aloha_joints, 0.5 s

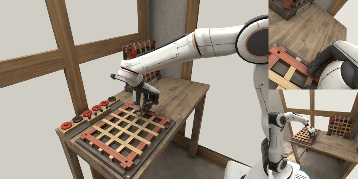R joints 1 17 97 -59 85 84, 607 -121 57, 3 7 -100, -10 -99 -7, 30, tips 21 40 177, 33 90 177, 9 92 177, -14 57 94, -31 55 84. Torso joints 343. Base. Camera 250 480 524, 50 -75 -44, -84 -53 -6
[0.010, 0.300, 1.694, -1.035, 1.482, 1.462, 0.22, 0.021, 0.040, 0.177, 0.033, 0.090, 0.177, 0.009, 0.092, 0.177, -0.014, 0.057, 0.094, -0.031, 0.055, 0.084, 0.343, 0.000, 0.000, 0.000]

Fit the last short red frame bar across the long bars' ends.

[0.014, 0.283, 1.659, -1.026, 1.539, 1.394, 0.26, 0.021, 0.040, 0.177, 0.034, 0.097, 0.179, 0.009, 0.096, 0.179, -0.014, 0.057, 0.093, -0.030, 0.056, 0.084, 0.342, 0.000, 0.000, 0.000]
